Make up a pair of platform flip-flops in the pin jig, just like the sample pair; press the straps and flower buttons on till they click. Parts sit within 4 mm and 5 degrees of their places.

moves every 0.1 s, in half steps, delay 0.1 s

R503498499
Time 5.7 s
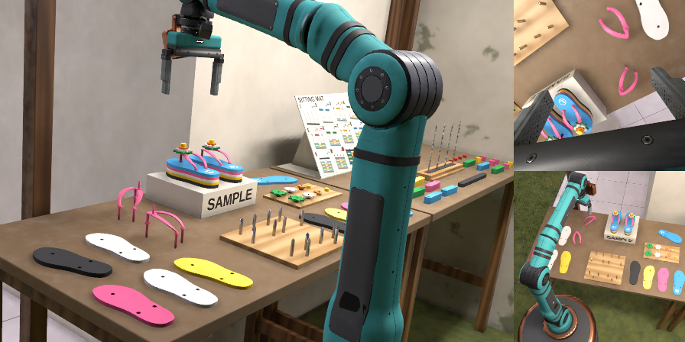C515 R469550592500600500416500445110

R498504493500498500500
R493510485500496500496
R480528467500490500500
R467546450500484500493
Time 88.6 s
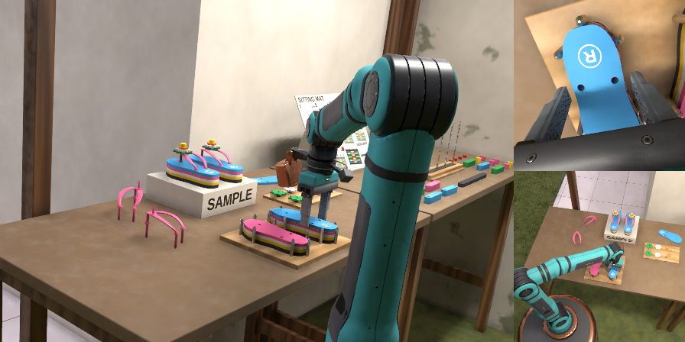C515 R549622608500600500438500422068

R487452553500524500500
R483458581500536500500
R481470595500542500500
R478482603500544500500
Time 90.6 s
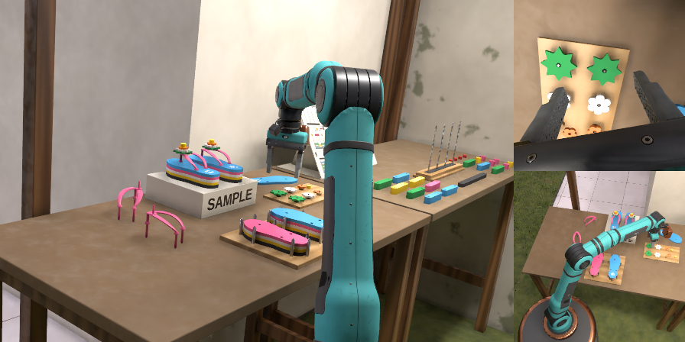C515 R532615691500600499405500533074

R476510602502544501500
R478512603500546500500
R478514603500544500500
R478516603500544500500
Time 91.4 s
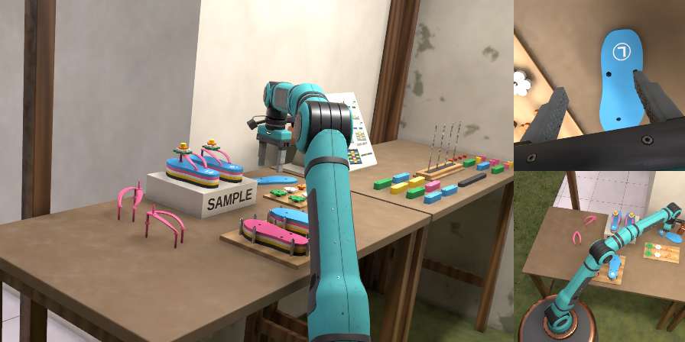C515 R524621727500600500435500576074

R495506526500512500500
R497502509
R499498504502502501500
hold
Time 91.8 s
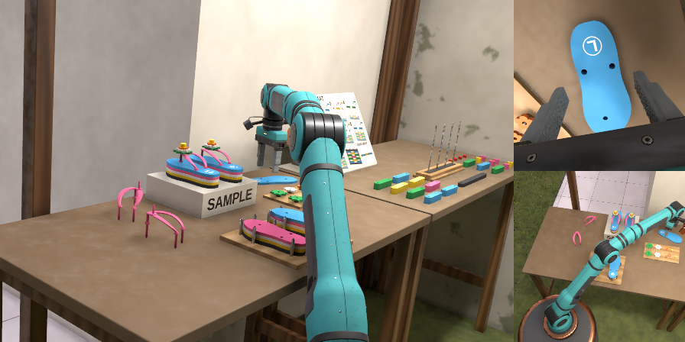C515 R523623734500600500444500583074

hold
hold
R501506496
R502518494500500500496
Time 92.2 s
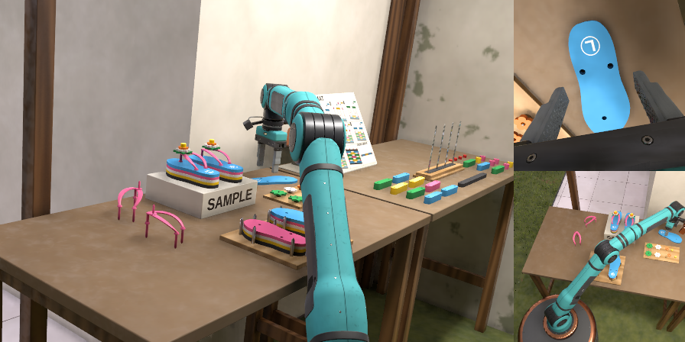C515 R522623734500600500444500583074

R502534494500502500500
R499542496
R499540497500502500496
R499530497
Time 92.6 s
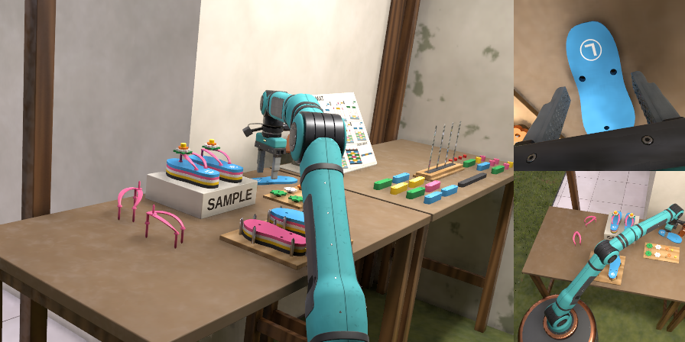C515 R523630734500600500445500583066

R499518497500500500496
R501510496
R501502498500500500496
hold
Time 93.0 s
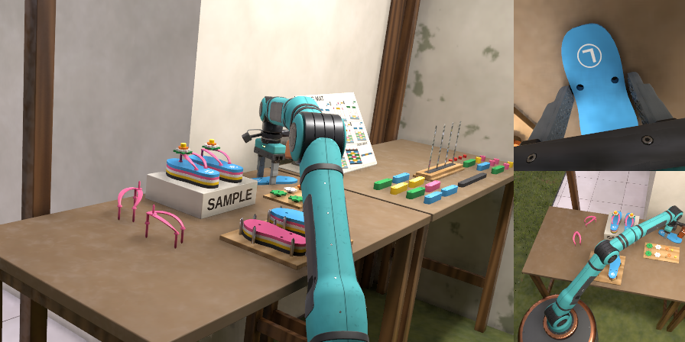C515 R523634734500600500445500583058

R499496497500500500496
hold
R499496497500500500496
hold
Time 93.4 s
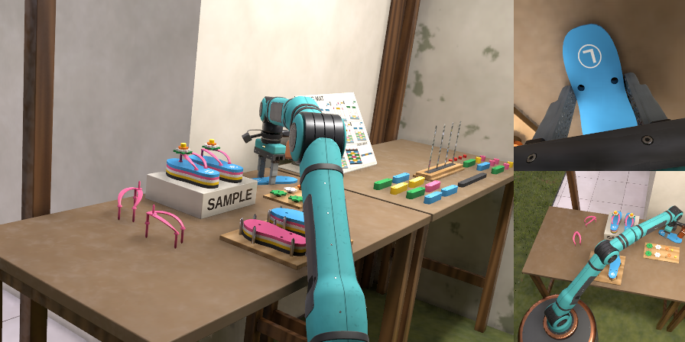C515 R523634734500600500445500583055

R499484496500500500496
R500468489502496501500
R502446465502488501496
R503432437502478501500
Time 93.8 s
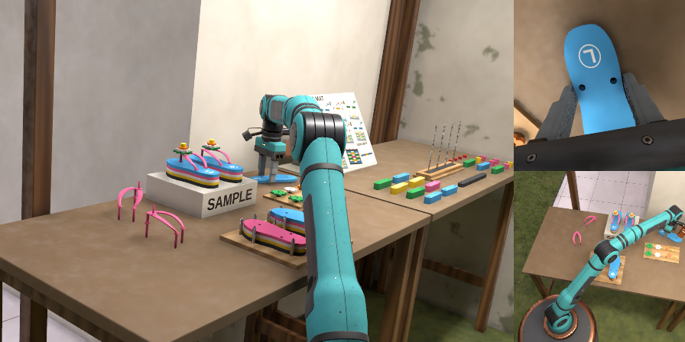C515 R523631733500600500444500583052

R504428406500468500496
R505434387501460498506
R505446374501456498506
R505454370500454500506
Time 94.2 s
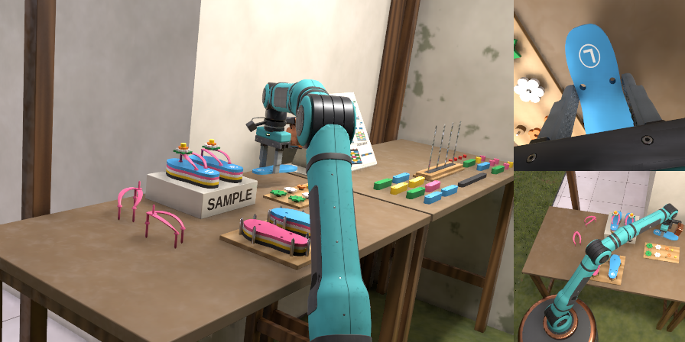C515 R524620717500600500429500570049

R505460370498454499506
R504464372498454499506
R504468372498454499500
R505472370500454500506
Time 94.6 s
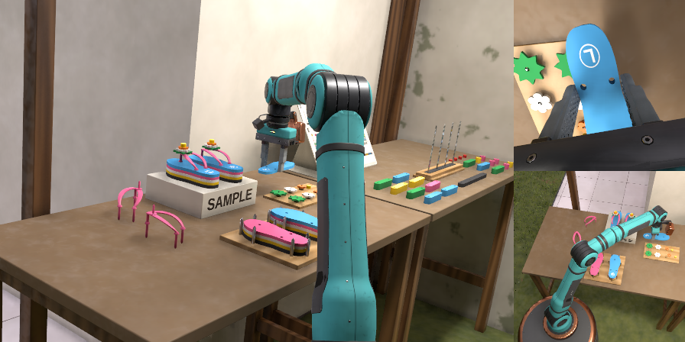C515 R525613695500600500412500547047

R506476370500454500500
R506478370500454500506
R506480370500454500500
R505482370498454499506
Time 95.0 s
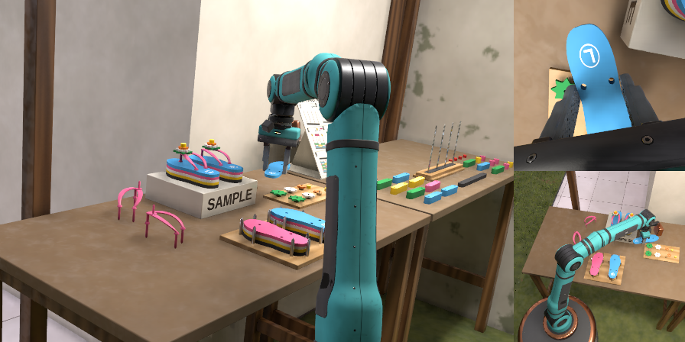C515 R526610672500600500402500520046

R505484370498454499500
R504488372498454499500
R505492370500454500506
R506494370500454500500
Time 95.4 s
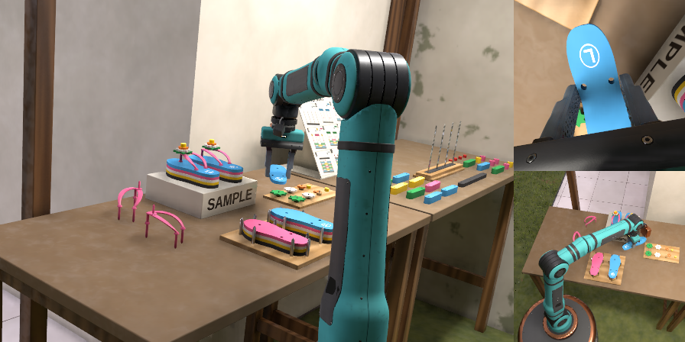C515 R527608650500600500400500492045

R506496370500454500500
R506500370500454500500
R505504370498454499500
R505508370498454499500
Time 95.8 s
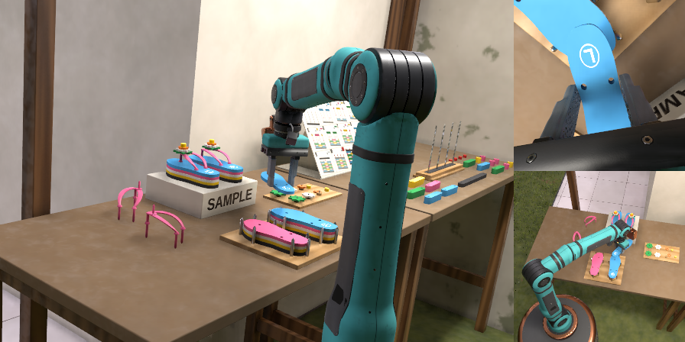C515 R528608627501600501407501464045

R506512372497454501500
R506518372499454502500
R506524372499456502500
R504530376500456500500
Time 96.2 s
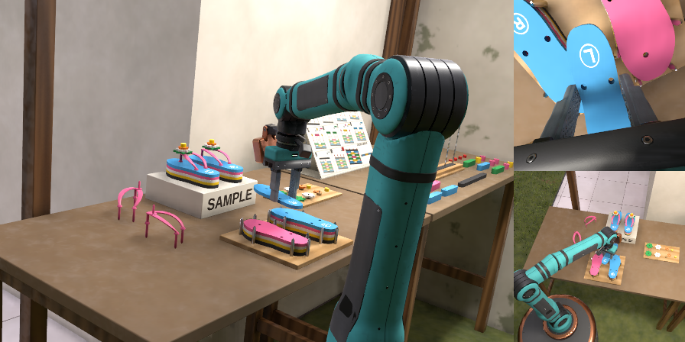C515 R529610605500600500421500439045

R506532394500462500500
R505530415500470500500
R503522444498482499500
R501514467498490499500
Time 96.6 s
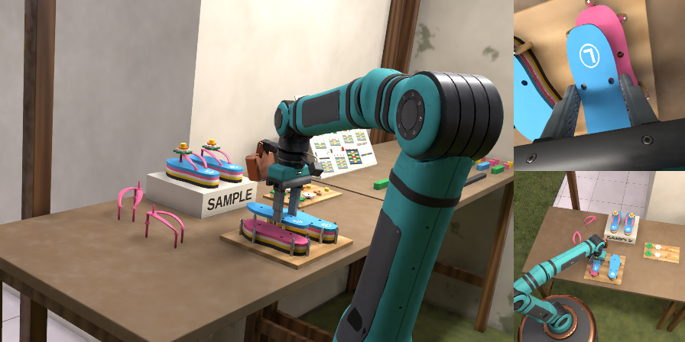C515 R529616587500600501436501423045

R501506485
hold
hold
hold
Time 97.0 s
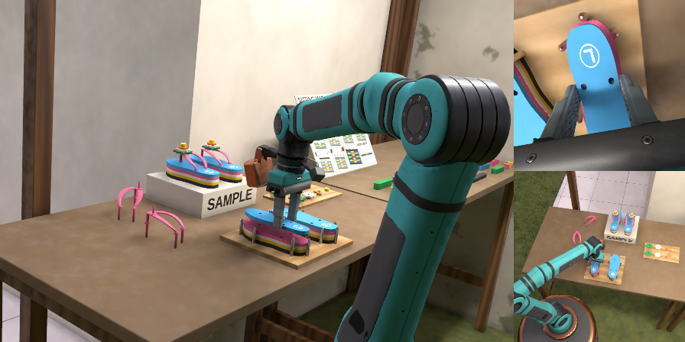C515 R530618584501600500438500421045

hold
R501504498
R503512499
R503520499
R502522501
R500520500502500501500
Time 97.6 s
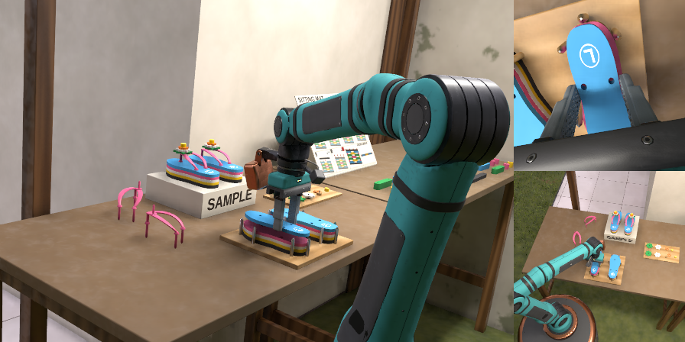C515 R530620584501600500438500421045

R501514498
hold
R501500498500500500523
hold
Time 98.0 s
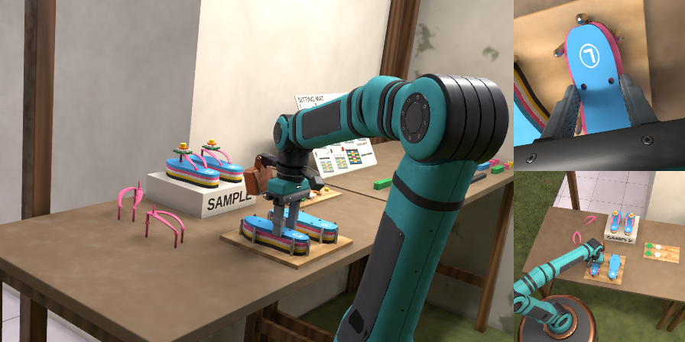C515 R530623584501600500438501421045

hold
hold
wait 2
R501488498
R497474497
